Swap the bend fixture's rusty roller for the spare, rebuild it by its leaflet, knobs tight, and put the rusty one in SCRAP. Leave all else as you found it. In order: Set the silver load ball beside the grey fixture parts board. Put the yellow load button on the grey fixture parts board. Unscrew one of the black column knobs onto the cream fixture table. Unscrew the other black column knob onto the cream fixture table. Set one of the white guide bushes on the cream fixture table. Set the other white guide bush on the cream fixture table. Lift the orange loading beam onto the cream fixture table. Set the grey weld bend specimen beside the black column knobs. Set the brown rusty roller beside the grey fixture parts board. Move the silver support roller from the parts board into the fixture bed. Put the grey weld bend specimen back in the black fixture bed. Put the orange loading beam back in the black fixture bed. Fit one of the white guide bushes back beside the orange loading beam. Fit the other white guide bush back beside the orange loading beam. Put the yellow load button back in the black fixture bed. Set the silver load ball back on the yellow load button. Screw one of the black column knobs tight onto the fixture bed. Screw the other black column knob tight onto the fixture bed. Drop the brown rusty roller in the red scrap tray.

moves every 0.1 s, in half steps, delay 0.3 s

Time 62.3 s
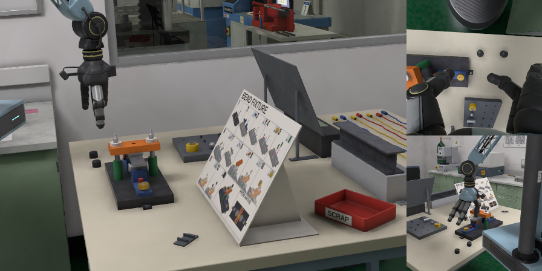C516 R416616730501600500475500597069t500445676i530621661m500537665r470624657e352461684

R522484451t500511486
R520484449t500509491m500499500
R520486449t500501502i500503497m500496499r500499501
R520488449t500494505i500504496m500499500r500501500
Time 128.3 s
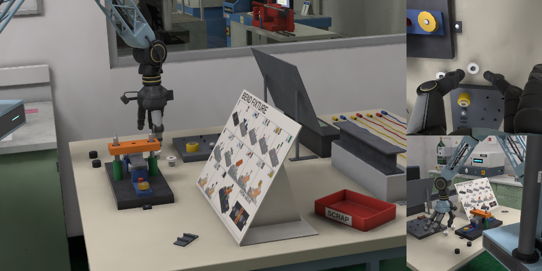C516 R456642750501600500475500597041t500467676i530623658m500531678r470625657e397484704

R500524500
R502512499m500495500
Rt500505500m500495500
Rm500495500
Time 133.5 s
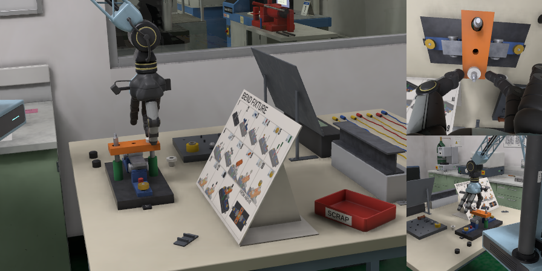C516 R458621692501600500474500597046t500465676i530623659m500534678r470623659e375472676

R504442512500498500500t500505499i500498502m500494499r500497502
R510466535500494500500t500501500i500501500m500499500r500501499
R517500559500488500500t500499500r500501499
R526540582501484502500m500502501e555526505
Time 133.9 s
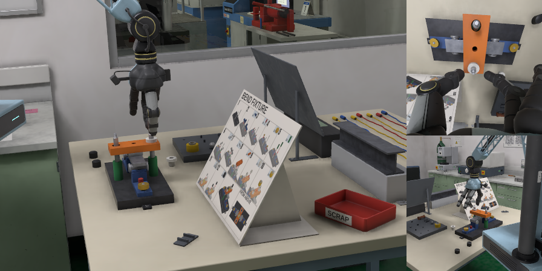C516 R459612693501600500474501597043t500466676i530624657m500532678r470624658e371470677

R528564593500482500500e576538508
R528582595500482500500e585546516
R526586592500482500500
R523586582500484500500
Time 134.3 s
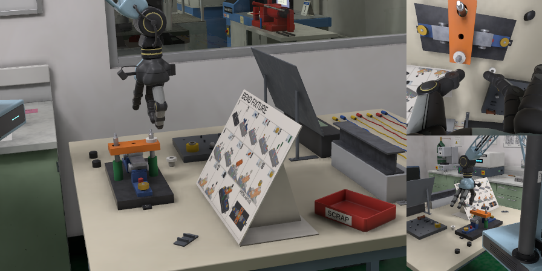C516 R462614706500600500466500594041t500467676i530625657m500531678r470624657e375471680

R521580568502486499500
R513564550500490497500
R507542531500494497500
R502520513
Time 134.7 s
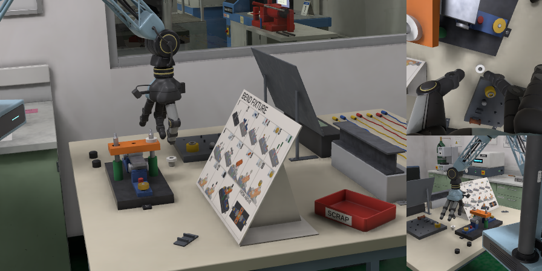C516 R468632724499600499454500589042t500466676i530625657m500532678r470624657e393482684

R501506502
hold
hold
R500512497
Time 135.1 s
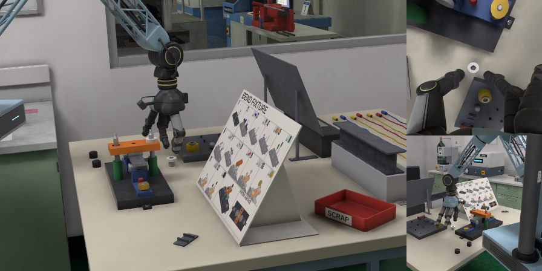C516 R470640730500600500451501587042t500466676i530625657m500532678r470624657e401488688

R500526497
R500538500500498500500
R500538503t500501500m500498500
R500532500t500505500m500495500
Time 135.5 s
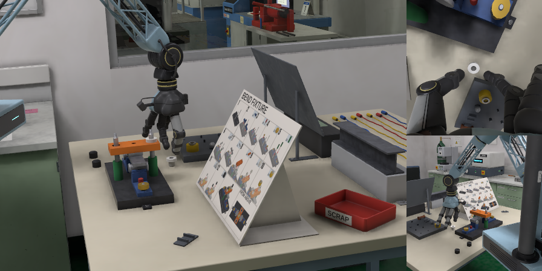C516 R469642730501600500451501587042t500466676i530625657m500532678r470624657e401488688

R500524497m500495500
Rm500495500
Rt500505500m500495500
R498498501m500495500
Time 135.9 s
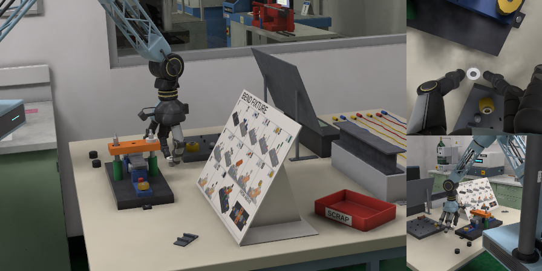C516 R470649730501600500450500587037t500468676i530625657m500529678r470624657e405492689

Rt500504500m500495500
R500500500t500501500m500497499
Rt500503499i500498502m500493498r500497502
Rt500506498i500493506m500489496r500493506
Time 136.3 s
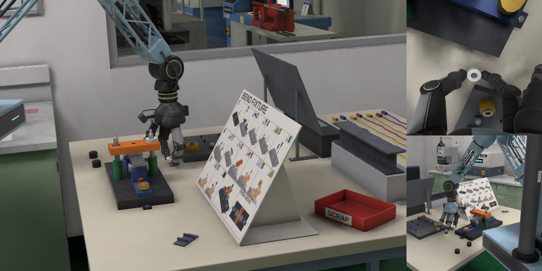C516 R470650730501600500450500587028t500473676i530625657m500524678r470624657e406493689

Rt500507498m500488496r500493506
R500498500t500508498i500492507m500488496r500492506
R500486500i500492506r500492506
R499472498i500492506r500492506
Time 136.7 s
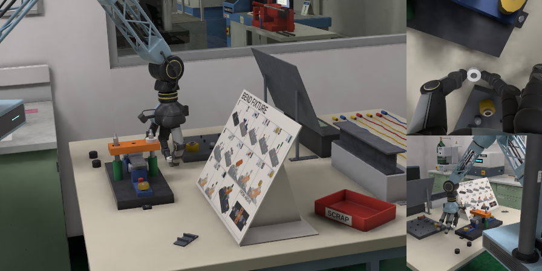C516 R470650730501600500450500587027t500473676i530621660m500523678r470620661e406493689

R495448493500502500500i500492506r500492505
R491430487i500492505r500492505
R478414472500506500500i500495503r500492505
R462408453501508502500i500498501r500492505
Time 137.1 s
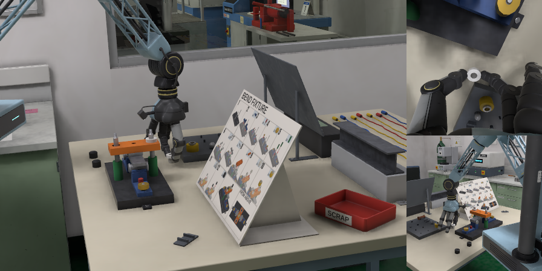C516 R469646730501600500450501587026t500473676i530612667m500523678r470611668e404491689

R448410436501510502500i500496502r500492504
R442418428501512502500
R436430423500514503500
R433436418500514503500i500496502r500497501
